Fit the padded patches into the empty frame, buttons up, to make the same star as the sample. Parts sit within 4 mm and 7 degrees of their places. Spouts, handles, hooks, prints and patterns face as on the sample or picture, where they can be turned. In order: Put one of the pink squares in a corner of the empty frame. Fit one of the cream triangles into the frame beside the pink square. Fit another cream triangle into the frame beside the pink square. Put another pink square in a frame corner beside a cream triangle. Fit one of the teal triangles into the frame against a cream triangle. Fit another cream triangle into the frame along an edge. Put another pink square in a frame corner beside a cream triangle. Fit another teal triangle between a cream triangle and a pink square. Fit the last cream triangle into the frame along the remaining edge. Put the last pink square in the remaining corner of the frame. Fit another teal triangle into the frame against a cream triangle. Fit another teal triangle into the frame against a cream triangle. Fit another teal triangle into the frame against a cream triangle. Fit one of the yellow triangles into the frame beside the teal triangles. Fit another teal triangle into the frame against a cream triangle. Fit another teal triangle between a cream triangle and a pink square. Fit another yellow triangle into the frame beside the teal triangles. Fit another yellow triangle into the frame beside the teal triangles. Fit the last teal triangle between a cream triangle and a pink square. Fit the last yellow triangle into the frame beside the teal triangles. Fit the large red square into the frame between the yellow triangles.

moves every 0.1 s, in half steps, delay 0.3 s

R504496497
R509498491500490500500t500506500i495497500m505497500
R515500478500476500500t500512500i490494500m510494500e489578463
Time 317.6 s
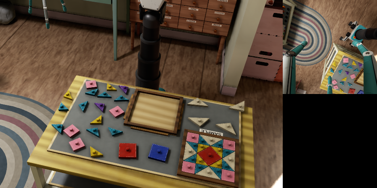C543 R398713609500600500595500467175t500404700i583548700m417548700e388658695

R525502458500462500500t500512500i490494500m510494500e488612425
R534504439500454500500t500511500i491495500m509495500e489604405
R544504424500450502500t500511500i490495500m510495500e494582392
R553506414500450502500t500511500i490495500m509495500e498550389
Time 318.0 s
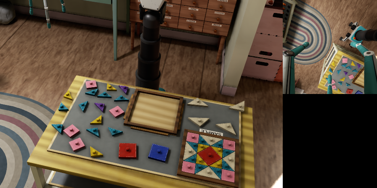C543 R399713608500600500597500474160t500413700i575543700m425543700e387662694

R557506412500450502500t500511500i491495500m509495500e500526393
R555506412500450500500t500511500i491494500m509494500e502508405
R548506423500450500500t500511500i491494500m509494500e502496423
R539504440498450500500t500511500i490494500m510494500e501488449
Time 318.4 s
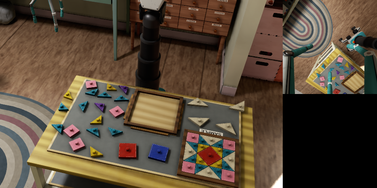C543 R405714596500600500600500500133t500428700i563537700m437537700e386678676

R527502460498458500500t500511500i490495500m510495500e500484470
R519500473498472500500t500511500i490494500m510495500e498482486
R512500486t500512500i490494500m510494500
Rt500512500i490494500m510494500
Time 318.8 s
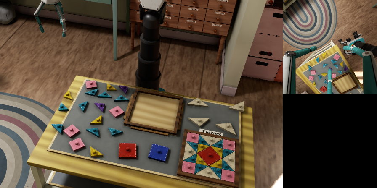C543 R413716583500600500595500530101t500444700i549528700m450529700e387678660

R506498497t500512500i490494500m510494500
Rt500512500i489494500m511494500
Rt500512500i489494500m511494500
Rt500513500i489494500m511494500
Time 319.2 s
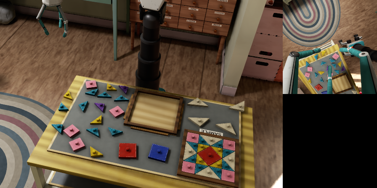C543 R414716581500600500593500536071t500460700i537521700m463521700e387677658

Rt500513500i489494500m511494500
Rt500506500i489494500m511493500
R504496503t500506500i495497500m505497500
R506494503i496497500m505497500
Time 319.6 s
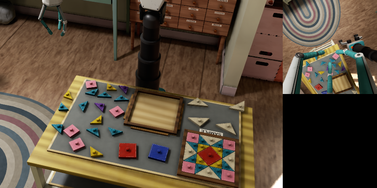C543 R414716581500600500593500536038t500477700i523513700m477514700e387677658

Rt500507498i493496498m507496498
Rt500501500i498499500m502499500
Rt500499500
R504498501
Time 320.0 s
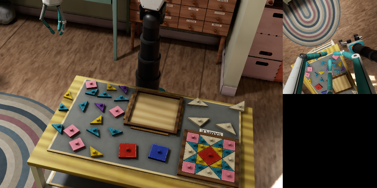C543 R414716582500600500593500536024t500483700i516509700m484509700e387677658

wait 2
B500503507
B499510521
B498517537
B497524552
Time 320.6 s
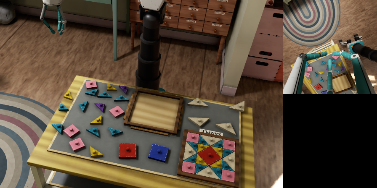C543 R414716582500600500593500536022t500483699i515509700m485509700e387677658

B496529563
B495533571
B495534574
B495533573
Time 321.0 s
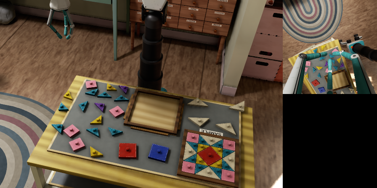C543 R427716570501600500590500544022t500483699i515509700m485509700e393677643

B495530567
B496525558
B497520546
B498513531
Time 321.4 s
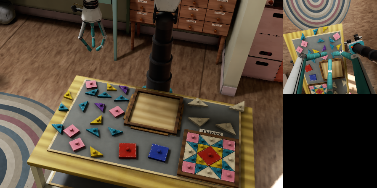C543 R464715549500600500579500562022t500483699i515509700m485509700e414677613

B499506515
hold
hold
hold
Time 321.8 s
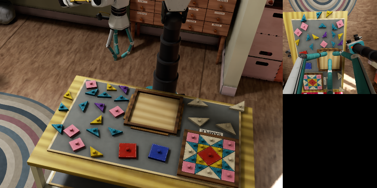C543 R488715539500600500569500572022t500483699i515509700m485509700e429677597

hold
hold
R508496503 B500500500
R504502503
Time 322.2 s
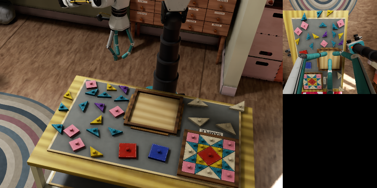C543 R487716539500600500569500572022t500483699i515509700m485509700e429677597

R500514502e497518506
R500530502e497534506
R502546502e497548506
R502550502e495550507
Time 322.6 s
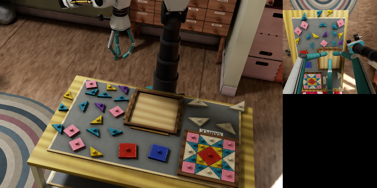C543 R488716539500600500569500573022t500483699i515509700m485509700e430677596

R502552502e495552505
R501554504e495558505
R503558504e496562503
R502560502e496564503
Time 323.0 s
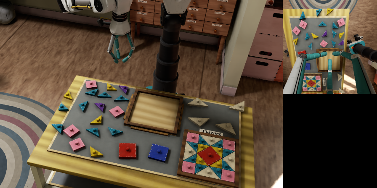C543 R488722538500600500569500573022t500483699i515509700m485509700e430683596

R502558502e496562503
R502558502e496560503
R502554502e496556501
R503556504e496558501
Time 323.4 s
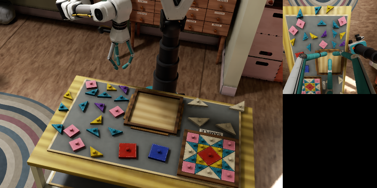C543 R488731539500600500569500573022t500483699i515509700m485509700e430693596

R502556502e496560501
R502554502e496558501
R502550502e496556499
R503552504e494556499
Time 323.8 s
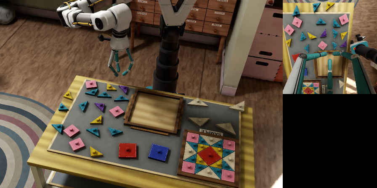C543 R488742538500600500569500573022t500483699i515509700m485509700e429704595

R503554504e494560499
R503552504e494562497
R502540502e495556495
R502524502e497542496
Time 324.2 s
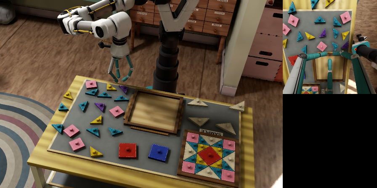C543 R488750538500600500569500572022t500483699i515509700m485509700e429711595

Re496520501
hold
hold
hold
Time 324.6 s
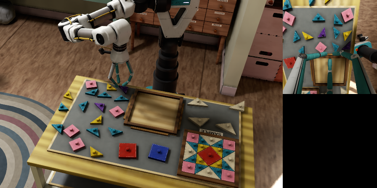C543 R488757538500600500569500573022t500483699i515509700m485509700e429720594

hold
R499498490500486500500e498492502
R495500476500472500500e500486498
R490504455500462500500e501476492
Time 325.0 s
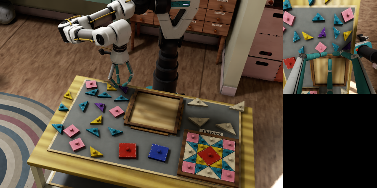C543 R488758538500600500569500573022t500483699i515509700m485509700e429721593

R486514441500458500500e501470490
R486540441500456500500e499478494
R488564451498454500500e500494500
R492578467498454500500e497510508
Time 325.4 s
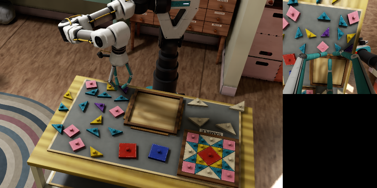C543 R487758533500600500556499583022t500483699i515509700m485509700e429718592

R495578480498454500500e497518510
R499564490498456500500e495512511
R499550496498458500500e495510511
R500532500498468500500
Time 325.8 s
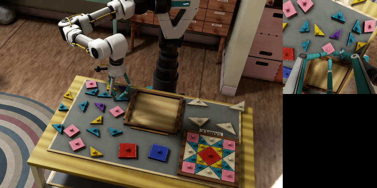C543 R485768526500600501536499593022t500483699i515509700m485509700e429718591

R502520502500480500500
hold
R502504502500496500500
hold
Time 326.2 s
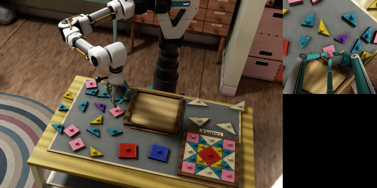C543 R484776525500600500515500599022t500483699i515509700m485509700e429720593

hold
hold
hold
R504518501
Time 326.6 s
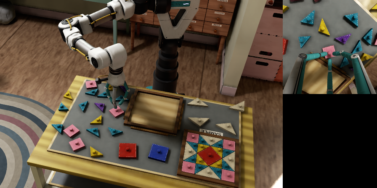C543 R484777525500600500513500599022t500483699i515509700m485509700e429720593

R504536501
R504548501
R502544502
R502532502
R500520502
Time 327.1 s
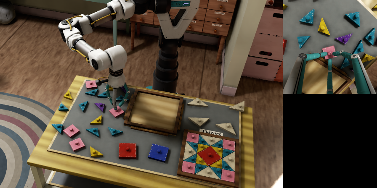C543 R485781525500600500513500599022t500483699i515509700m485509700e429721593

hold
R502504502
R502502502
hold
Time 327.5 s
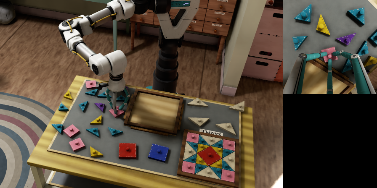C543 R485786525500600500513500599022t500483699i515509700m485509700e429722593

hold
Rt500505500i496497500m504497500
hold
Rt500505500i496497500m505497500
Rt500499500i496498500m504497500
Rt500499500i496498500m504497500
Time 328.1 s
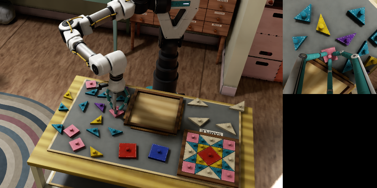C543 R485786525500600500513500599020t500484699i515508700m485508700e429722593

Ri499500500m500500499
Rt500510497i490495496m510494496
Rt500518494i480489491m521489491
Rt500523491i472484486m529484486
hold
R500494502
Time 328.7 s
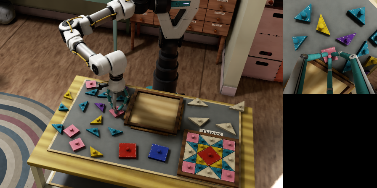C543 R485786525500600500513500599011t500487699i510506699m489506699e429722593

R503484504
R509468505500496500500
R519450508500486500500
R546440512500478500500
R579440520500472500500
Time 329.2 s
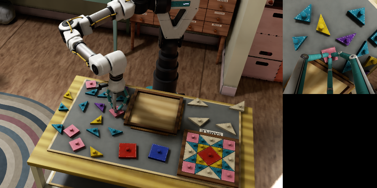C543 R485785525500600500513500599008t500489698i509505699m491506699e429722593

R609450528500470500500
R627466532500470502500
R636480535500470502500e552508433
R640490536500470500500e557498430
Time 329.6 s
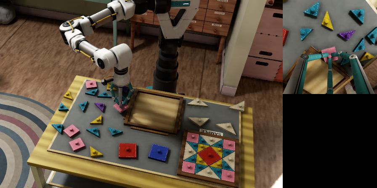C543 R492777527500600500502500600008t500489698i509505699m491506699e431721590

R640494536500470500500e561486429
R640496536500468500500e565484429
R640498536500468500500e573480428
R640500536500470498500e579480429
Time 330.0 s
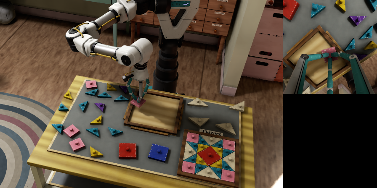C543 R513774532500600500485500599008t500489698i509505699m491506699e439723579

R636504537500470498500e588486432
R632512535500470498500
R613518530500470500500
R584522523500470500500
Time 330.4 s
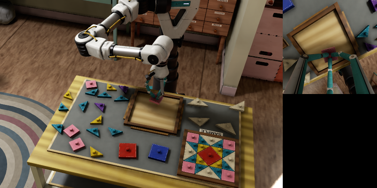C543 R535774537500600500468500595008t500489698i509505699m491506699e452720567

R552522515500474500500
R528520510500482498500
R511514505
R504508503
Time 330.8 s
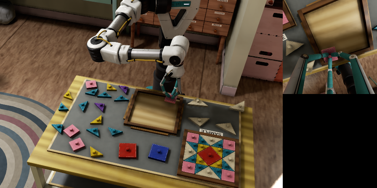C543 R552777541499600500453500588008t500489698i509505699m491506699e466720558

hold
hold
hold
R503508504500500502500
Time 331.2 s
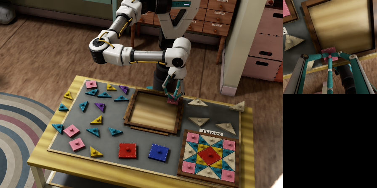C543 R554780542500600500448500585008t500489698i509505699m491506699e468722557

R504518503502500502500
R506524503
R506522503
R506514503
R507508505
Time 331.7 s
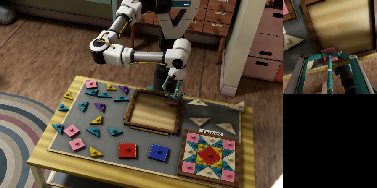C543 R554782542500600501448499585008t500489698i509505699m491506699e468723557

hold
R504502503t500520492i472485486m528483486
hold
hold
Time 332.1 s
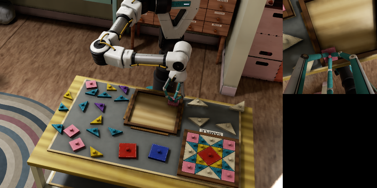C543 R555784543500600501448499585008t500489698i509505699m491506699e469724557

hold
hold
R502498502
hold
R502500500
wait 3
Rt500510496i486492494m514491494
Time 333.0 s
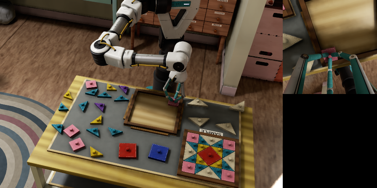C543 R555785543500600501448499585008t500489698i509506699m491506699e469724557

Rt500499500i500500501m500500501
Ri501500500m499500500
Rt500499500i501501500m499501500
Rt500499500i502501500m499501500
Rt500498500i502501500m498501500
Rt500497500i503501500m497501500
Rt500499500i503502500
Rm497501500
Ri502501500
R501494504i502501500
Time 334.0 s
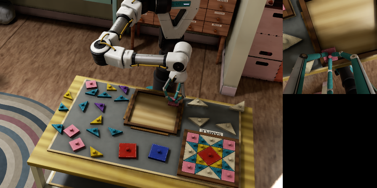C543 R555785542500600501448499585016t500485699i512507699m488508699e469724557

R500484502
R510470503500494500500i500500501
R529454502500480500500t500499500i500500501
R559450504500468500500t500498501m500500501
R590456506498460500500t500498501i501500500e578456462
